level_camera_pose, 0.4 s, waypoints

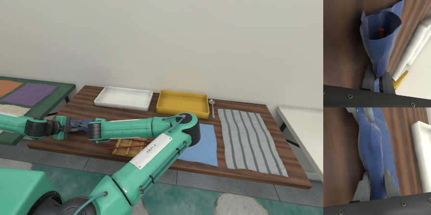R -305 662 633, -26 68 69, 12 -68 72, 25. L -421 662 645, 47 61 64, 10 -76 64, 9. Base. Camera 698, 2 62 78, 100 -4 0
R424666408474568569512432572025 L395665411547561564510424564009 B500500500

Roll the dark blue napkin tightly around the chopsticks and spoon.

R424666408474569568511432573019 L395665411547560564510424564007
